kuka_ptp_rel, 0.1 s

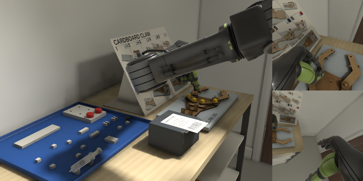R joints 115 46 -76 128 -93 100 -100, 380 -139 362, 0 0 -100, 100 0 0, 96, tips 15 -12 123, 21 106 124, 4 106 125, -13 107 122, -28 104 102. L joints 53 45 -64 98 53 -47 58, 549 120 73, -2 -48 -88, -100 5 0, 4, tips 15 -33 124, 16 -58 125, 7 -45 63, -11 -43 56, -22 -42 51. Torso joints 417. Base. Camera -465 675 450, 90 -28 -33, -29 -96 0

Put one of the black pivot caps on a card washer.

L: PTP_REL {A1 -0.18, A2 -0.09, A3 -0.02, A4 -0.14, A5 -0.05, A6 0.22, A7 -0.02}
L: GRIP(0.0)
